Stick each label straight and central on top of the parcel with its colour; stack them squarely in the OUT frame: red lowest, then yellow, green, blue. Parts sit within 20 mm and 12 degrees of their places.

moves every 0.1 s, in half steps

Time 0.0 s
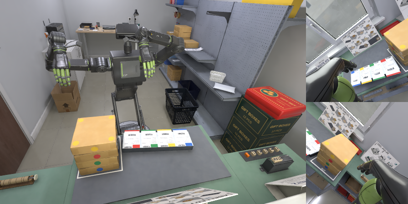C534 R388601449500600500535500406096t515488623i521606624m504606625r487607622l472604602e337602507 L494592468500600501465499594096t515512623i521394624m504394625r487393622l472396602e550564529

R502498504 L502498504
R502492504 L502492504
R500478503e500482500 L500480503e498482499
R500464503e499468502 L500466503e498466499
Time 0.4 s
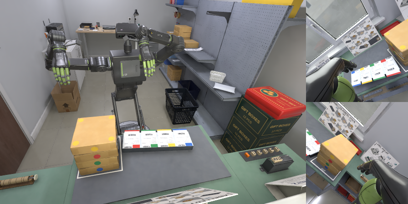C534 R388598449500600500535500406096t515488623i521606624m504606625r487607622l472604602e337601506 L494589468500600501465499594096t515512623i521394624m504394625r487393622l472396602e550562529

R503462502e499466502 L500464503e498462499
R503476502e499478502 L502476504e501476498
hold
hold
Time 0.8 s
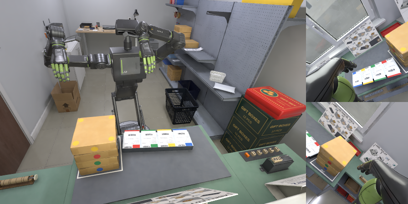C534 R388594449500600500535500406096t515488623i521606624m504606625r487607622l472604602e337595507 L494586468500600501465499594096t515512623i521394624m504394625r487393622l472396602e550557529

hold
hold
hold
R517472473481504496500t500510501i500490501m500489500r500489500l500492504 L500476466482518495500t500490501i500510501m500511500r500511500l500508504
R533450443460510491500t500512501i500488501m500488500r500488500l500491505 L499454428465538487500t500489501i500512501m500512500r500512500l500509505
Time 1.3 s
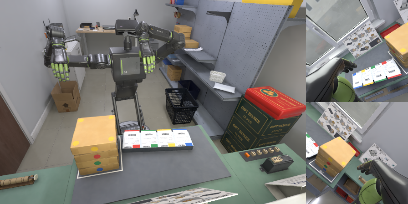C534 R389592446501600495534495406096t515491624i521602625m504603625r488603622l472602604e337595506 L494584466501600496470504595096t515509624i521398625m504397625r488397622l472398604e550557529

R539440437456510489500t500513501i500487500m500488500r500489500 L501440415457544482500t500487501i500513500m500512500r500511500
R538440446458506490500t500512500i500489500m500488500r500488500l501493503 L506436419454542478500t500488500i500511500m500512500r500512500l501507503e506506499
R539434452455502491500t500512500i500488500m500488500r500488500l501491503 L508430425452540471500t500488500i500512500m500512500r500512500l501509503
R543424457451500490500t500512500i500488500m500488500r500489500l500490502 L511422432450538463500t500489500i500512500m500512500r500512500l500511502
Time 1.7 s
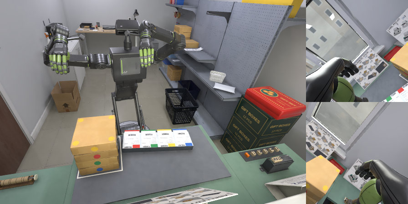C534 R397579432507593464528463411062t515508625i521585625m504586625r488586622l473591609e339591503 L495571446511592463503537593063t515492625i521415625m504414625r488414622l473409609e551559528

R546418462451498490500t500505500i500498500m500499500l500492501 L512414438448536456500t500489500i500512500m500512500r500512500l500513501
R551416470451494490500t501519497i500491499m500495499r500495500l500493500 L515408440445536449500t500490500i500505500m500505500r500506500l500511500
R557416479453490491500t500502500i500498500m500496500l500497500e509482491 L517408448446530445500t500497500i500505500m500505500r500505500l500503499e505500506
R561414489453486491500t500508499i500493499m500495499l500498500 L517412458447524443500t500498500m500504500r500503500l500503500e505498506
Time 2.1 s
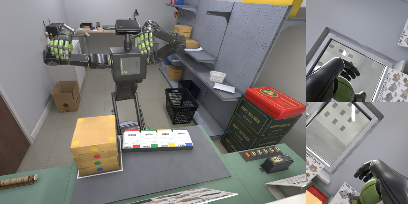C534 R408561423515574435528433431039t516523623i521575625m504579625r488579622l473581610e341587501 L498551431526565429542559569041t515481625i521426625m504424625r488424622l473423609e552559528

R568410501449482493500t499494501i500502500m500499500 L513414470447522440500t500498500m500501500r500503500l500502500e505498506
R577408512446478494500 L511416478447518436500t501485497i500508499m500504499
R585412525446472496500 L508414486445514429500t500495499i500503499m500502499
R588418538448468498500t500498500 L504418491444512424500t500502500i500498500m500501500
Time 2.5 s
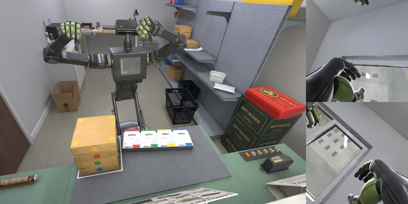C534 R425541424530545416533412465045t514517624i521577625m504577625r488578622l472580610e345584498 L500532425535517408577551539026t516472623i521433625m504429625r488427622l473425609e553559530

R591430552448466500500 L501428498448510422500m500499501
R593440563452464503500e517488483 L497440505449506423500
R592452574454460507500 L490450510449504420500
R589464585454458509500 L486460512448502417500
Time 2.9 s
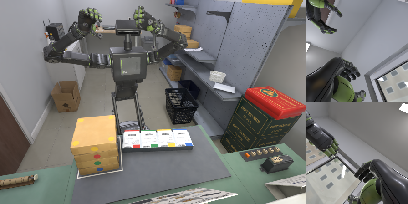C534 R445527436552515416539408508046t514517624i521577625m504578625r488578622l472580610e349581494 L498516424523463410597508522035t515478624i521428625m504428626r488427622l473425609e554558531

R588480594455456512500 L482472515451500419500
R587492603455454515500 L482486515455500422500
R584508613455450519500 L484498513454498419500
R577522620453448521500 L485510514452498415500
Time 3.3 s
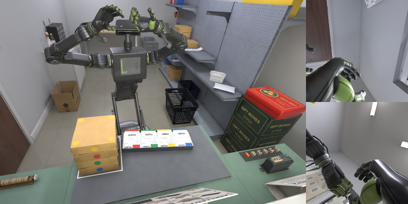C534 R464525458577498437539423550046t514517624i521577625m504578625r488578622l472580610e354580488 L493512427489430430587459528035t515478624i521428625m504428626r488427622l473425609e555560530

R565534616456450521500 L485522514452498415500
R552546610459452523500 L489534512454500416500
R540560606462452527500 L493546510455502415500
R533574606461452531500 L500556507456502413500
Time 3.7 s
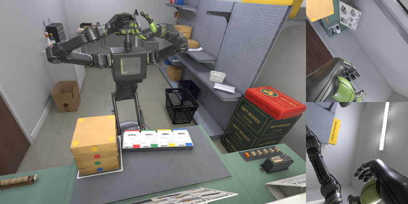C534 R476535483595498469526449582046t515517624i521577625m504578625r488578622l472580610e358578485 L488520430443431455549427548035t515478624i521428625m504428626r488427622l473425609e556564528

R523590597462452537500 L507570507457506411500
R512600587462454540500 L516584509460510408500
R498608572463458545500 L529592508463514410500
R486612558464462548500 L538592509468516414500e503500502
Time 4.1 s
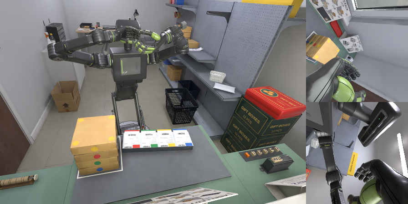C534 R479554500598518497508475597046t515517624i521577625m504578625r488578622l472580610e363573484 L489536432410466474508426567035t515478624i521428625m504428626r488427622l473425609e558567527

R470612535462472547500 L550598513474520416500e502496504
R455610515462482547500 L559598517478524416500
R446600496464490548500 L568596521485526421500
R445588484465496546500 L573590525490526427500
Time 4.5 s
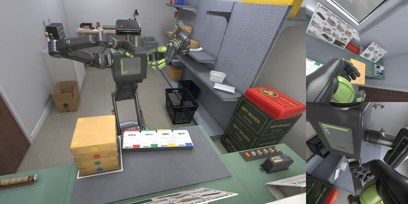C534 R469582506584555504492505600046t515517624i521577625m504578625r488578622l472580610e363569487 L503563435405529493478447582035t515478624i521428625m504428626r488427622l473425609e559567528

R445580471466500545500 L581586528497528432500
R442576461467502547500 L587584532503532433500
R442568450466506549500 L588576535506532439500
R444558441464508551500 L588568538512532445500e494494498
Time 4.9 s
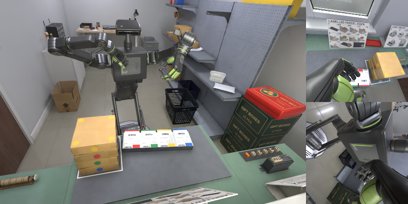C534 R457598498564576489488524596046t515517624i521577625m504578625r488578622l472580610e362566489 L519581441426567510474458587035t515478624i521428625m504428626r488427622l473425609e560567529

R448546434463512550500 L589560540516532450500
R456536427459516547500 L588552545519532452500
R472526424456518545500e541454507 L584548547523528457500
R492518428454518538500e554448506 L580540546524528463500
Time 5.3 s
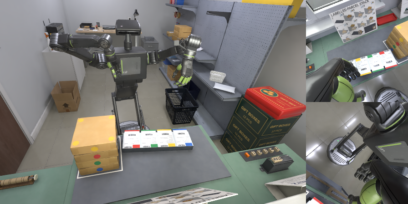C534 R445609482532587462484545588046t515517624i521577625m504578625r488578622l472580610e367559491 L540594451459585533478456587035t515478624i521428625m504428626r488427622l473425609e559567529

R521508446457516523500e560450505 L577536547529526466500
R541502470464512509500 L568530546528524471500
R532500489477506501500 L540518530520516482500
L512504514
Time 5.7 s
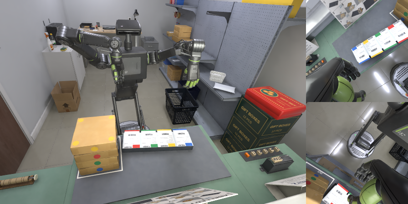C534 R449610470514576436484566574046t515517624i521577625m504578625r488578622l472580610e378551492 L556602461486583555482444581035t515478624i521428625m504428626r488427622l473425609e558568527

R500498503
hold
hold
hold
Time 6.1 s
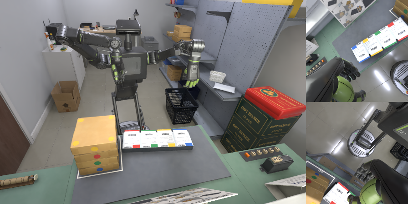C534 R449610470514574435484567573046t515517624i521577625m504578625r488578622l472580610e378551492 L557602462488582556483442580035t515478624i521428625m504428626r488427622l473425609e558568527

hold
R501496506
R499496504
hold
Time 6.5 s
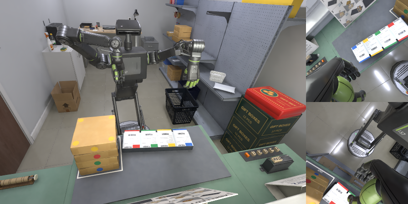C534 R450610471514574435484567573046t515517624i521577625m504578625r488578622l472580610e378551492 L557602462487582556483442580035t515478624i521428625m504428626r488427622l473425609e558568527

hold
B503501499
B510504496
B521507492
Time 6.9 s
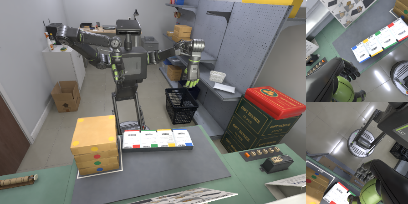C534 R450610470514574434485567573046t515517624i521577625m504578625r488578622l472580610e379551491 L557601461488582556483443580035t515478624i521428625m504428626r488427622l473425609e559568525

L505502496500500500500 B532511488
L507504493 B541514485
B548516483
B552517482
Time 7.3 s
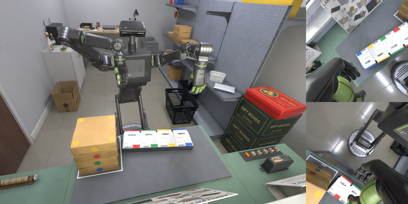C534 R457610456511574434488567573046t515517624i521577625m504578625r488578622l472580610e386551480 L563602442490582556486443581035t515478624i521428625m504428626r488427622l473425609e568568507

B552517481
B550516481
B546515483
B538513486
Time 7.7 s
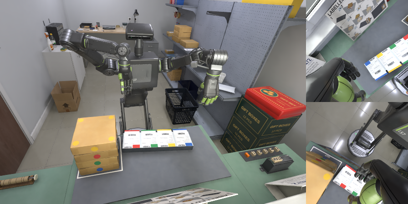C534 R465610438508574434492567574046t515517624i521577625m504578625r488578622l472580610e395551467 L571602418493582557491442581035t515478624i521428625m504428626r488427622l473425609e578567483

B529510489
B519506493
hold
hold
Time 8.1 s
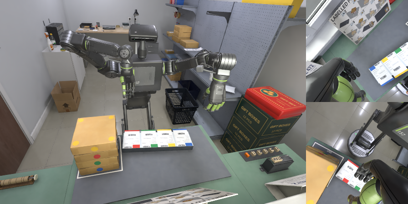C534 R468610430506574433493567574046t515517624i521577625m504578625r488578622l472580610e398551461 L573602408494582557493442581035t515478624i521428625m504428626r488427622l473425609e583567474

hold
hold
hold
hold
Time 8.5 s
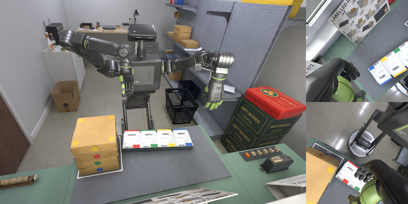C534 R467610431506574433494567574046t515517624i521577625m504578625r488578622l472580610e398551461 L572601409495582557493443582035t515478624i521428625m504428626r488427622l473425609e582568474

hold
hold
hold
hold
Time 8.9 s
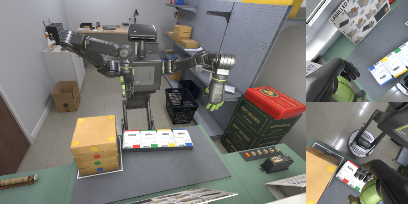C534 R467610431506574433493567574046t515517624i521577625m504578625r488578622l472580610e398551461 L573602409495582557493443582035t515478624i521428625m504428626r488427622l473425609e582567474

R511514505 L486516500
R527534507 L472540495
R544556511 L457564492
R555570516 L448580490
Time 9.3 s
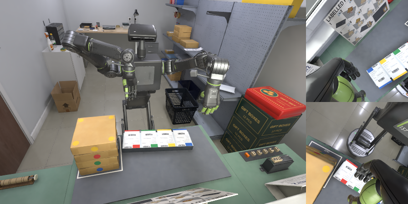C534 R472617432506574433494567574046t515517624i521577625m504578625r488578622l472580610e404550457 L567610408495582557493443582035t515478624i521428625m504428626r488427622l473425609e583570473

R561580521 L439590489
R563584522 L435592491
R564584520e595506466 L433592492
R564584520e600512470 L432592489
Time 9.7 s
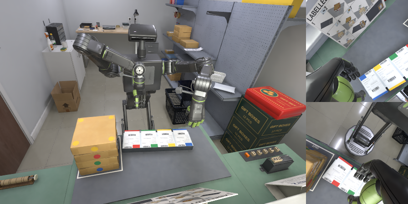C534 R486635436505574433493567574046t515517624i521577625m504578625r488578622l472580610e422550450 L554630405495582557493442581035t515478624i521428625m504428626r488427622l473425609e583577469

R566584522e601524468 L432594489
R564586520e591552454 L432594489
R564584520e581576447 L432592489
R566584522e583576458 L430592488
